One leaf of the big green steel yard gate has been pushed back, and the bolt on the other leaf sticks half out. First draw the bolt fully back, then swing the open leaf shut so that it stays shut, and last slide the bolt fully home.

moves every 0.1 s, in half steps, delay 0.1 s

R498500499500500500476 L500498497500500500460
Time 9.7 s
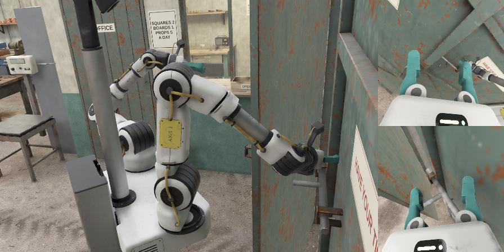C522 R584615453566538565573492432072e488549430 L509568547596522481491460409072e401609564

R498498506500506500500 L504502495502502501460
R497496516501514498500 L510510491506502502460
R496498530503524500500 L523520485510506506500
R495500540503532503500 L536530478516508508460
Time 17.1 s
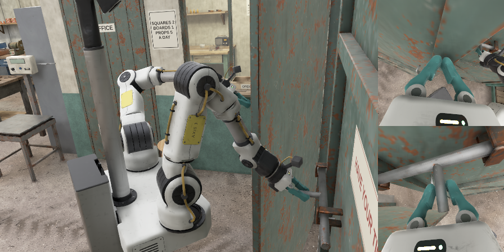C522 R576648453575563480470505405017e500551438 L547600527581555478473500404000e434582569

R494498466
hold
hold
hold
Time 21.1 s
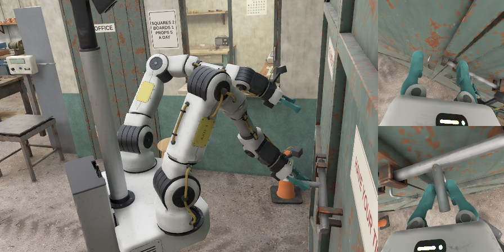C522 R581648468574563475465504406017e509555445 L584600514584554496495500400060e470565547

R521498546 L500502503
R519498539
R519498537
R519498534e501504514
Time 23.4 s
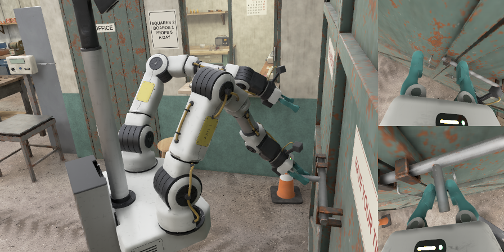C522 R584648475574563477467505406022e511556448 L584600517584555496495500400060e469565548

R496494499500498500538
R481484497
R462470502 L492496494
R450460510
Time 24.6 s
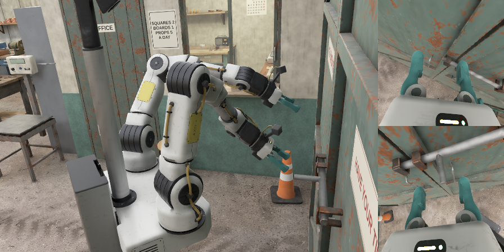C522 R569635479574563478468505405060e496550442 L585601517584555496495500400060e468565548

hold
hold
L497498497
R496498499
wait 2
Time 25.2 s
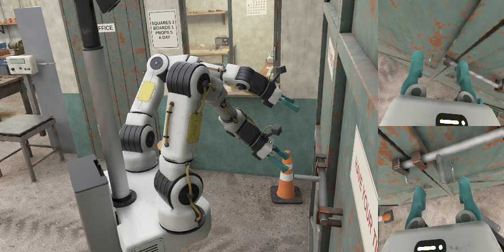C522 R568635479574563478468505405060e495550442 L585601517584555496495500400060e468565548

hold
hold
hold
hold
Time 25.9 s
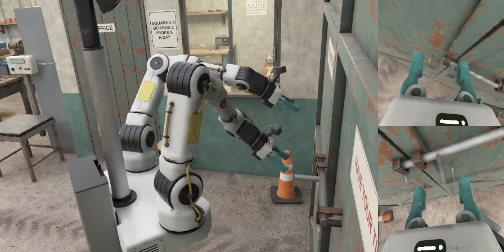C522 R568635479574563478468505405060e495550442 L585601517584555496495500400060e468565548

done
